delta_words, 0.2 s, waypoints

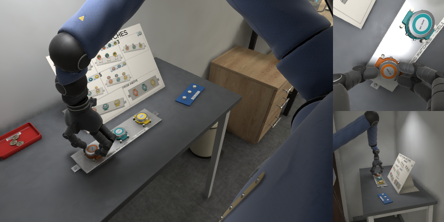R -244 594 502, -1 100 0, 97 1 -24, 37, tips 0 -31 159, 15 29 160, -15 29 160. Base. Camera 1511, 0 65 76, 100 0 0

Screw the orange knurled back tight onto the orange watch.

R near 1 cw 26 close 15t500509496i500492497m500492497 B500500500
